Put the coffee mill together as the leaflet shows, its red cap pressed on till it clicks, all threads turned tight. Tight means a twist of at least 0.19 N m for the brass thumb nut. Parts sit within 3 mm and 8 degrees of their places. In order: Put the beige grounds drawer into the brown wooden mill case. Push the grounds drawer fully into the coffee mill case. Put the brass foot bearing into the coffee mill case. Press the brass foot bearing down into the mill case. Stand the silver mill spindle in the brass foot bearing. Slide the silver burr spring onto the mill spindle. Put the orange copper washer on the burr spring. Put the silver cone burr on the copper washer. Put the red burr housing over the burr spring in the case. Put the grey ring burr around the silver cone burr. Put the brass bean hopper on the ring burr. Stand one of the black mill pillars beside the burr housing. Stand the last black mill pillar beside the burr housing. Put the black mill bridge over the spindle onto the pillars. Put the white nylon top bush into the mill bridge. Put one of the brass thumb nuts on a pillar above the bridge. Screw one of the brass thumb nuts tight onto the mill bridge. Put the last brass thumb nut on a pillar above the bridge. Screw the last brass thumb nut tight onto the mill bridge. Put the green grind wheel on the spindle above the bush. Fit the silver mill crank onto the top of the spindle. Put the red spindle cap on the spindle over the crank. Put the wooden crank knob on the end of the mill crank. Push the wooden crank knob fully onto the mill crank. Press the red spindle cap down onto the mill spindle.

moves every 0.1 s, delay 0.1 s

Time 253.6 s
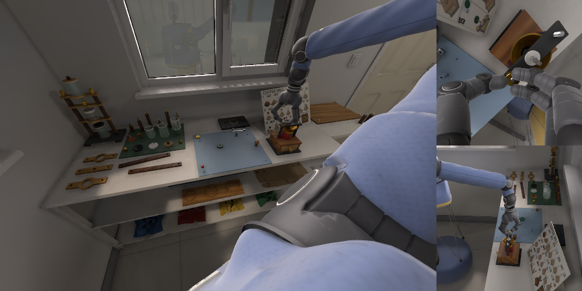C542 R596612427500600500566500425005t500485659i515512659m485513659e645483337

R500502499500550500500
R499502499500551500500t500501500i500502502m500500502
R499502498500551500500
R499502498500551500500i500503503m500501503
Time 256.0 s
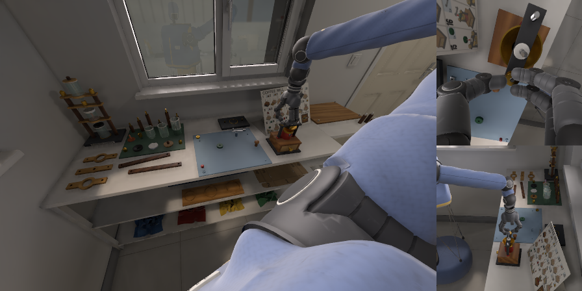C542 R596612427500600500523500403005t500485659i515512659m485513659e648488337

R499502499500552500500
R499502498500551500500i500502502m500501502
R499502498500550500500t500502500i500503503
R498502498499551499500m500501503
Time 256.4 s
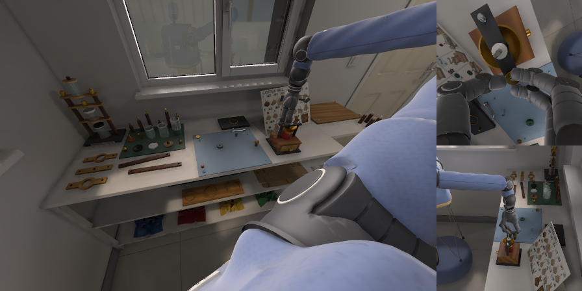C542 R597612427500600501451500413005t500485659i515511659m485512659e652495337

R497500498499530499500t500502499
R497497498500490500500i500504503
R498493498500463500500t500504498m500501500
R498494498500453500500m500500499
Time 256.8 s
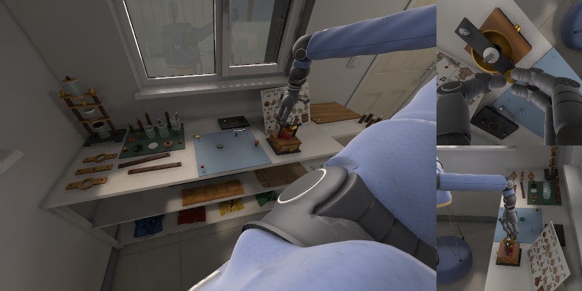C542 R596611427500600500451500413006t500486659i515514661m485514662e651494338

R498497499500450500500t500501500i500500499
R500499498500450500500t500499500i500498498
R500499499501451501500
R500499498500450501500t500499500m500500499
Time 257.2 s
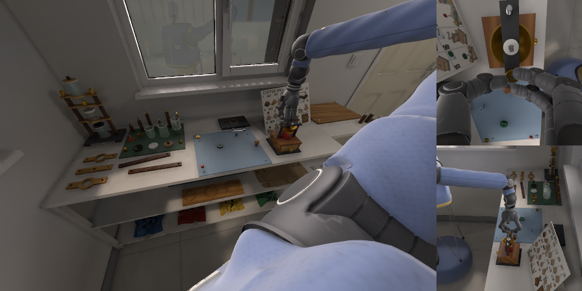C542 R596611427500600500524500403005t500486658i515514660m485513661e648487337

R500498498500451500500
R499498498500452500500
R499502498501467501500
R500505499501488501500
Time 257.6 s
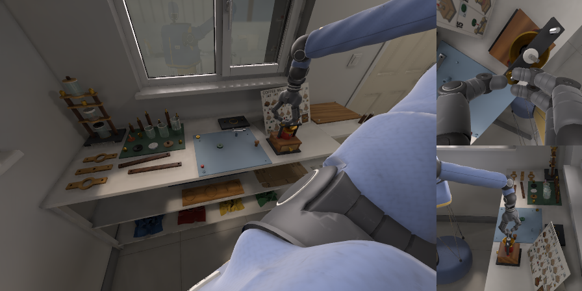C542 R596611427501600500578499437005t500486658i515513660m485513660e644481337

R501505499500515500500
R501503499500537500500
R500503500500548500500t500499501m500500501
R500503499500550500500i500501502
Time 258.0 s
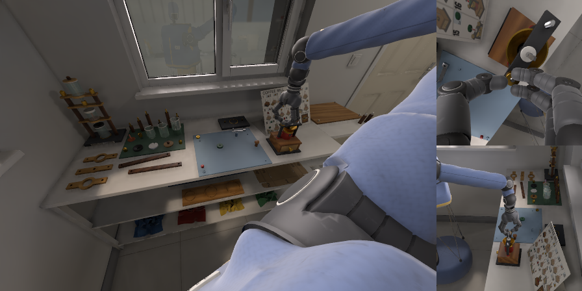C542 R596612427500600500545500411004t500486657i515512659m485513659e647486338

R499503499500551500500t500499502m500500502
R499503498500551500500i500502502
R499503498500552500500
R499503498499551500500t500498502i500503502
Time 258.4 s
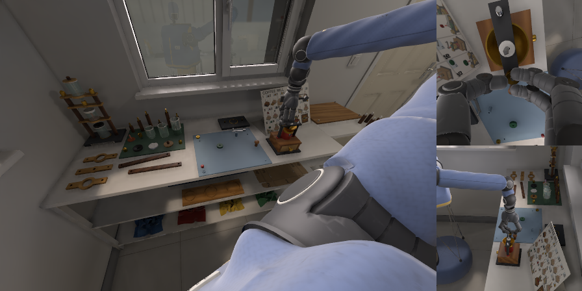C542 R596612427500600501472501404003t500486658i515511659m485513659e651493338

R499503498499551499500i500504503m500501502
R499503498500545499500t500498503
R499503498500527500500m500500499
Rt500498503i500505504
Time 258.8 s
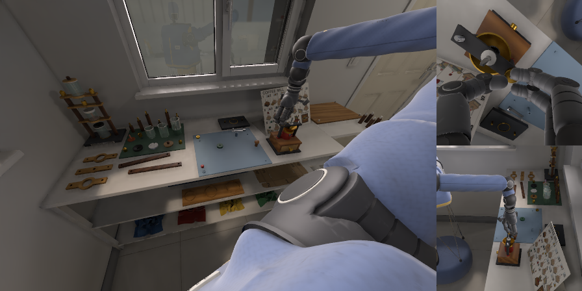C542 R597612427500600500424500435004t500486658i515511659m485513661e653498338

Ri500506504
hold
R498501497t500491503i500513504m500506500
R498497497t500484503i500520503m500510500e498497500
R498493497500497500500t500483503i500520503e493486499
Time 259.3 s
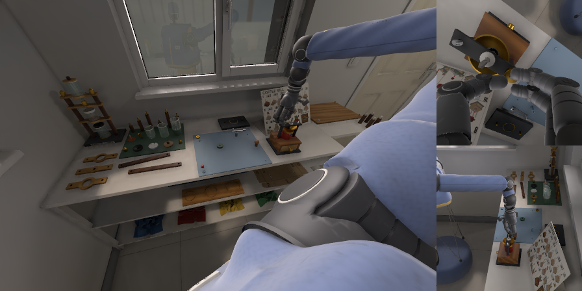C542 R596611427500600500423500436011t500483658i515516660m485516660e653497338

R499494498500485500500t500491500i500516501e490480499
R499495498500473500500t500501498i500500499e491483499
R500498498500468500500t500505498i500493498
R500498498501465501500i500492498
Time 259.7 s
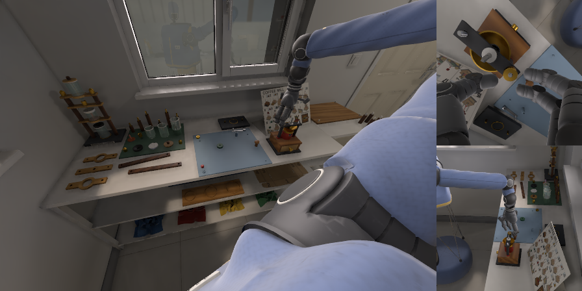C542 R596610426501600500444500417032t500472659i515530661m485523660e648489337

R500499499501458501500i500495499
R500498498500452500500
R499498499500451500500
R500498499500450500500
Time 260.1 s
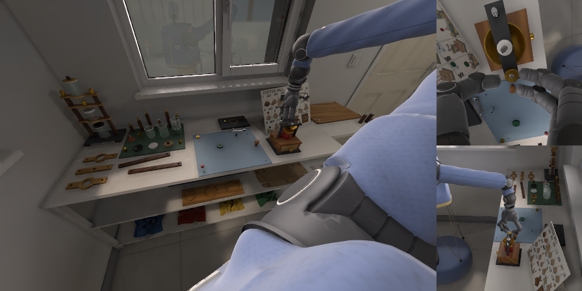C542 R596610426501600499505499400026t500475659i515524660m485523660e644483337

R501498498500450501500
R500498498500451501500
R500500499501458501500
R500503499501477500500
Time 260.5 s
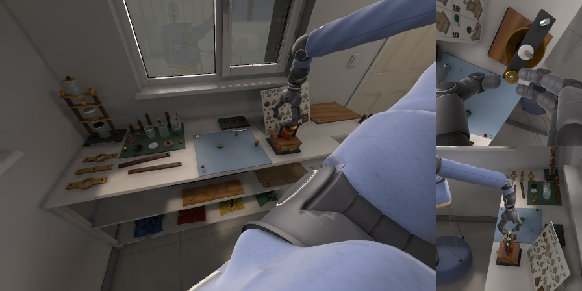C542 R596610426500600499570499429026t500475659i515524660m485523660e640476337

R500505498500493500500
R500506499
R500505499
hold
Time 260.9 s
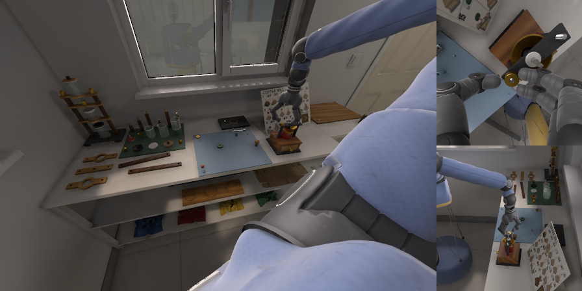C542 R596613427500600499579499438026t500475659i515524660m485523660e640477338

hold
hold
hold
R501498497501500500500t500504500i500495500m500495500
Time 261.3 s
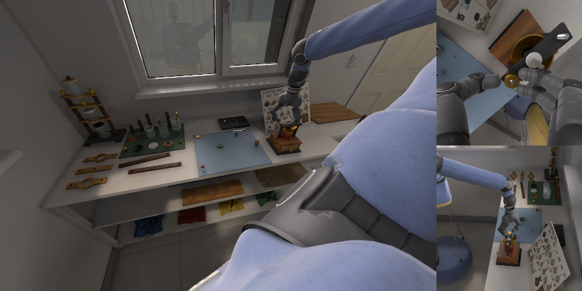C542 R596613426500600500579500438026t500475659i515524660m485523660e640477338

R502497495501501500500
R502497495501510500500i500495500m500495500
R501498497500519500500t500503500i500495500m500495500
R500498498500523500500t500503500i500495500m500495500
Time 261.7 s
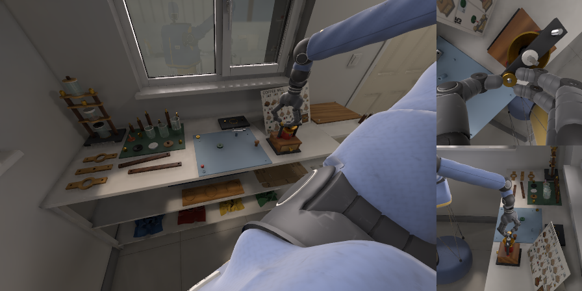C542 R597613425500600501569500428017t500479659i515518660m485517660e642478336

R500499499500524500500t500498500i500495500m500495500
R500499499500524500500t500500499i500499500m500499500
R500499499500524500500t500508496i500495497m500494497
R499499499500523500500t500516492i500490494m500488493
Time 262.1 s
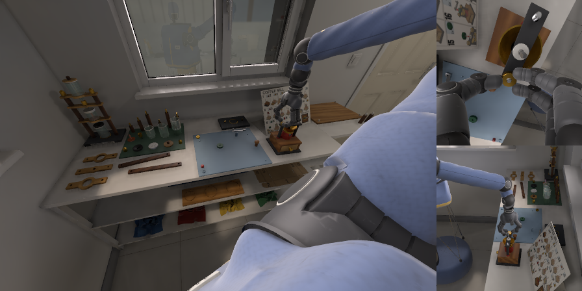C542 R597613426500600501539501408014t500479658i515515660m485516661e644481336

R499499499500524500500t500521488i500485491m500482489
R499499498500524500500
R499499498500524500500t500521488i500484491m500480489
R499499498500523500500
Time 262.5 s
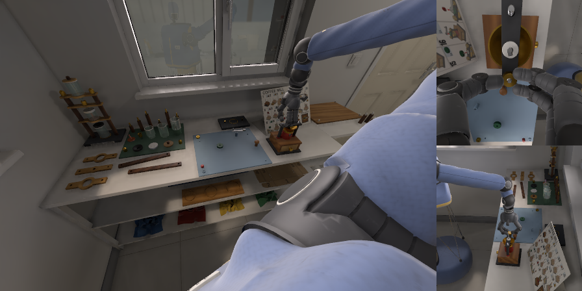C542 R597613425500600501504501400014t500480658i515515660m485517661e647485336

R499499498500524500500
R499499498500524500500
R499499499500524500500
R499499499500524500500
